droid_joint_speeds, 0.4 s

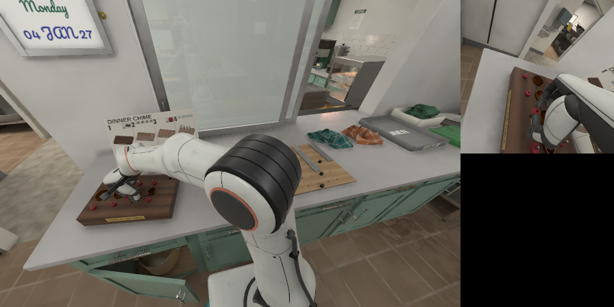R joints -43 13 104 10 30 -33, 489 473 1004, 2 2 -100, 56 82 3, 5, tips 24 46 154, 26 82 156, 9 63 93, -14 60 83, -31 58 75. Torso joints 486. Base. Camera 24 140 1563, 75 -17 -64, -21 -98 0

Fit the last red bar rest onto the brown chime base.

[0.01, 0.00, 0.01, 0.01, 0.00, -0.01, 0.99, 0.000, 0.000, 0.000, 0.000, 0.000, 0.000, 0.000, 0.000, 0.000, 0.000, 0.000, 0.000, 0.000, 0.000, 0.000, 0.000, 0.000, 0.000, 0.000]
